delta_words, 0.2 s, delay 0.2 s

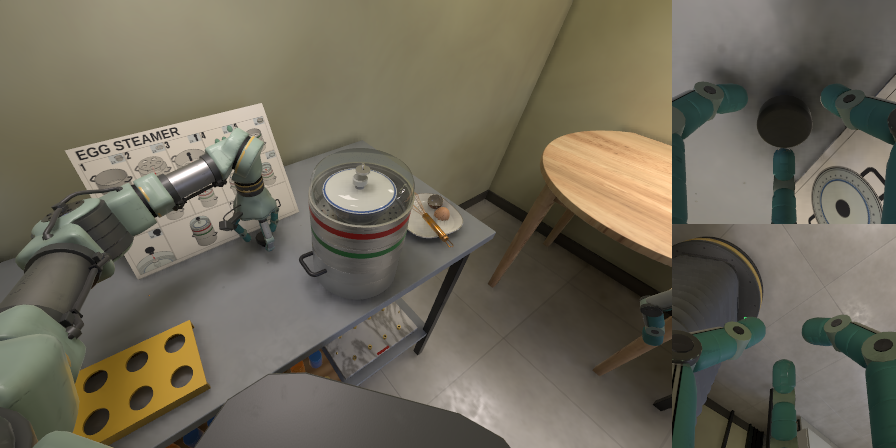R 412 352 149, 0 100 0, 82 0 -57, 30, tips 0 -23 146, 20 12 146, -20 12 146. L -184 539 508, 0 100 -1, -100 0 -4, 58, tips 0 37 146, 32 -18 146, -32 -18 147. Base. Head 14 44. Camera 569, 0 70 72, 100 0 0

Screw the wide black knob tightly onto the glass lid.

R right 0 open 1t500500500i500500500m500500500 L right 0 tipaway 0 close 9t500495500i496502500m504502500
